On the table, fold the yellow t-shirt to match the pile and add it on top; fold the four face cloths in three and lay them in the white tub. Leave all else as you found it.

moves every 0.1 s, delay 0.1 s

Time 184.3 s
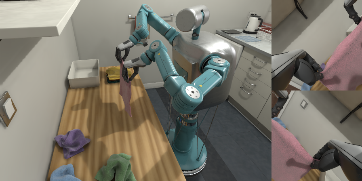C534 R477611498478597492409476466000t515538625i521548625m504547625e516554582 L489612442476597498597524508000t515467623i521454624m504457623e548597380

R511511502502500496500 L510517502500500496500
R508511502502500496500 L507517502500500496500
R506512501502500496500 L505516501500500495500
R504513501501500496500 L504516501500500495500
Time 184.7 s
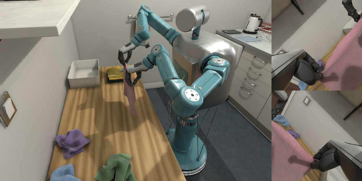C534 R481616499484598494408483465000t515538625i521548625m504547626e516555582 L493619443482598499598518508000t515467623i521454624m504457623e549600379

R502513500501500496500e497502497 L502516500501500496500
R501513500502500496500e497501496 L500515500501500496500
R499513500502500496500e496503495 L498515499500500496500
R495514499502500495500 L496515499500500495500
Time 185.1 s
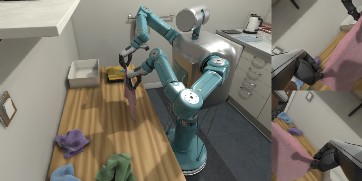C534 R482622499489599497407489465000t515538625i521548625m504547626e514556580 L494626443489599500599511508000t515467623i521454624m504457623e549603379

R491514498502500495500 L492515499500500495500
R488514497501500496500 L488515498501500495500
R486513497501500497500 L486513497501500496500
R486511497501500498500 L486511496
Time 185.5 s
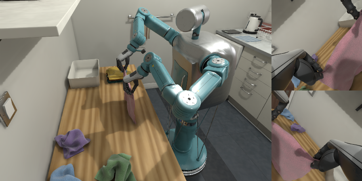C534 R478628498496600499406496465000t515538625i521548625m504547626e511559578 L491632442496600500600504508000t515467623i521454624m504457623e549605380

R486510497501500498500 L485509496500500499500
R484509497 L484509496500500499500
R483509496500500499500 L484509497500500499500
R484509496500500499500e496503492 L485509497500500499500
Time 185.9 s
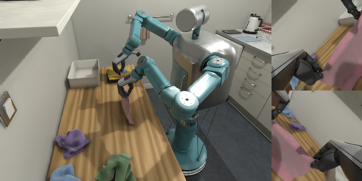C534 R472632497499600500406499465000t515538625i521548625m504547626e509562575 L484637441498600500600502508000t515467623i521454624m504457623e547607382

R485509497500500499500e496504492 L485509496500500499500
R485509497 L485510496e497500503
R485510497 L484510497
R484511496500500500500 L484510496
